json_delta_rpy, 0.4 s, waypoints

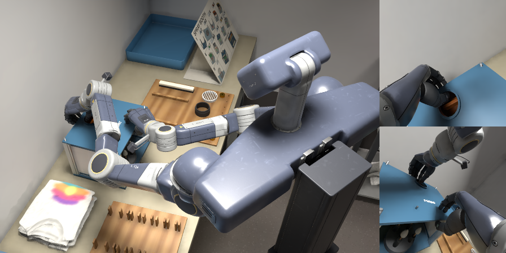R 593 119 1001, 55 -2 -84, 84 0 55, 30, tips 16 25 124, 24 70 125, 6 70 126, -10 40 66, -22 39 60. L 747 245 999, 12 -6 -99, -83 -55 -7, 18, tips 15 -30 124, 21 -63 126, 3 -63 125, -12 -63 121, -28 -60 109. Base. Camera -350 555 2055, 56 -41 -72, -59 -81 0

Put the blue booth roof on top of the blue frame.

{"right": {"position": {"x": -12.9, "y": -9.6, "z": -0.1}, "grip": 0.32, "thumb": {"thumb_x": -0.2, "thumb_y": -0.8, "thumb_z": -0.1}, "index": {"index_x": 0.0, "index_y": 0.4, "index_z": 0.7}, "ring": {"ring_x": 0.0, "ring_y": 0.0, "ring_z": 0.1}, "little": {"little_x": 0.1, "little_y": 0.2, "little_z": 0.1}}, "left": {"position": {"x": -0.1, "y": -0.9, "z": 0.4}, "grip": 0.30, "thumb": {"thumb_x": 0.0, "thumb_y": 6.1, "thumb_z": 0.2}, "index": {"index_x": 0.0, "index_y": -6.5, "index_z": 0.4}, "middle": {"middle_x": 0.0, "middle_y": -6.6, "middle_z": 0.3}, "ring": {"ring_x": 0.0, "ring_y": -6.3, "ring_z": 0.1}, "little": {"little_x": 0.0, "little_y": -8.5, "little_z": 0.0}}, "base": {"forward": 0.1, "left": -0.2, "turn_left": 0.0}}
